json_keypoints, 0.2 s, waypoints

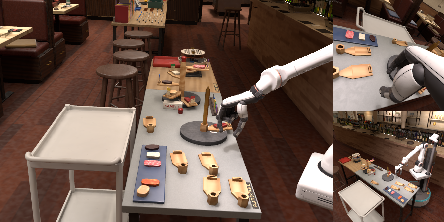R 512 78 117, 2 16 -99, 100 -3 1, 27, tips 21 33 176, 22 100 178, 9 62 105, -14 57 94, -30 55 85. Base. Camera 52 1447 789, 45 -80 -39, -86 -51 5
{"arm": {"points": [509.5, 59.0, 235.8, 488.2, 78.4, 117.0, 534.8, 76.9, 117.5], "thumb": [20.9, 33.1, 176.4], "index": [21.7, 100.2, 178.1], "middle": [8.8, 61.7, 105.0], "ring": [-13.8, 56.6, 94.0], "little": [-30.4, 55.4, 84.6]}, "base": [0.0, 0.0, 0.000]}

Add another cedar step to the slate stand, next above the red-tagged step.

{"arm": {"points": [491.3, 101.4, 231.2, 464.6, 124.8, 114.2, 510.8, 130.6, 114.1], "thumb": [21.1, 33.5, 176.5], "index": [21.5, 99.2, 178.0], "middle": [8.7, 61.7, 105.1], "ring": [-13.8, 56.7, 93.9], "little": [-29.7, 55.3, 84.3]}, "base": [-0.1, 0.0, 0.000]}
